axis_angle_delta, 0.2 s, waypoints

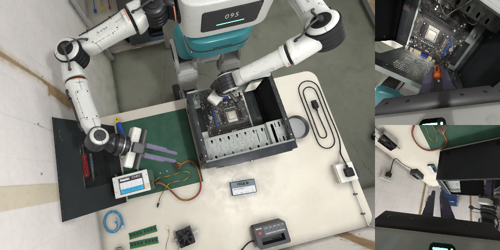R 531 -305 1020, 36 77 -53, -91 42 0, 16. L 300 -57 852, -17 1 -99, 58 -81 -10, 20. Base. Camera 608 -260 1802, -22 5 -97, 25 97 -1

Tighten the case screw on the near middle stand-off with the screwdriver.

right position: 0.0 0.1 0.0; rotation: 0.01 -0.10 0.99 0.3
left position: 0.2 0.1 -0.2; rotation: -0.20 0.16 -0.97 3.6; gripper: 0.0
base: 0.0 0.0 0.0
